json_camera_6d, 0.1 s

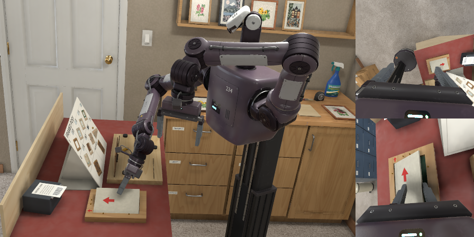R -237 296 1633, -47 88 -3, -10 -1 100, 42. L 3 58 1214, -9 91 41, -95 -19 23, 110. Base. Camera 1020, 9 -91 -41
{"right": {"position": [-0.237, 0.296, 1.633], "rotation": [-0.879, -0.468, -0.092, -0.098, -0.012, 0.995], "gripper": 0.042}, "left": {"position": [0.003, 0.058, 1.214], "rotation": [-0.287, 0.373, -0.882, -0.954, -0.195, 0.228], "gripper": 0.110}, "base": [0.000, 0.000, 0.000]}

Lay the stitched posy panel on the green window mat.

{"right": {"position": [-0.237, 0.301, 1.640], "rotation": [-0.878, -0.469, -0.092, -0.098, -0.011, 0.995], "gripper": 0.042}, "left": {"position": [0.003, 0.058, 1.214], "rotation": [-0.287, 0.373, -0.882, -0.954, -0.195, 0.228], "gripper": 0.110}, "base": [0.000, 0.000, 0.000]}
